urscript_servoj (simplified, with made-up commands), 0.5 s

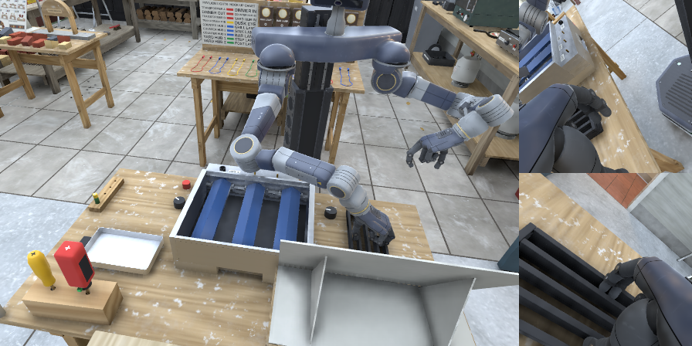R joints 25 66 -75 70 82 -62 -33, 559 -18 38, 0 0 -100, 34 94 0, 57, tips 15 11 125, 24 83 125, 6 83 125, -10 40 66, -21 39 59. L joints 59 77 -68 92 115 -102 -70, 400 219 172, 0 0 -100, 34 94 0, 66, tips 15 -6 125, 24 -87 126, 6 -87 125, -10 -40 66, -21 -39 60. Torso joints 518. Base. Camera 1122 -487 761, -77 18 -61, 19 98 4
right: servoj([0.4305, 1.1538, -1.3131, 1.2257, 1.4247, -1.0893, -0.5761])
right: rq_move(104)
right: set_thumb([0.015, 0.011, 0.125])
right: set_index([0.024, 0.083, 0.125])
right: set_middle([0.006, 0.083, 0.125])
right: set_ring([-0.010, 0.040, 0.066])
right: set_little([-0.021, 0.039, 0.059])
left: servoj([1.0291, 1.3513, -1.1934, 1.6066, 2.0047, -1.7826, -1.2303])
left: rq_move(79)
left: set_thumb([0.015, -0.006, 0.125])
left: set_index([0.024, -0.087, 0.126])
left: set_middle([0.006, -0.087, 0.125])
left: set_ring([-0.010, -0.040, 0.066])
left: set_little([-0.021, -0.039, 0.060])
set_torso([0.518])
set_base([0.000, 0.000, 0.0000])

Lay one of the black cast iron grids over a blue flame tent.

right: servoj([0.4295, 1.1495, -1.3218, 1.2169, 1.4272, -1.0787, -0.5834])
right: rq_move(152)
right: set_thumb([0.016, 0.032, 0.122])
right: set_index([0.023, 0.072, 0.125])
right: set_middle([0.006, 0.072, 0.124])
right: set_ring([-0.010, 0.040, 0.064])
left: servoj([1.0268, 1.3511, -1.1944, 1.6021, 2.0038, -1.7828, -1.2325])
left: set_index([0.024, -0.087, 0.125])
left: set_little([-0.021, -0.039, 0.059])
set_base([0.000, 0.000, -0.0001])
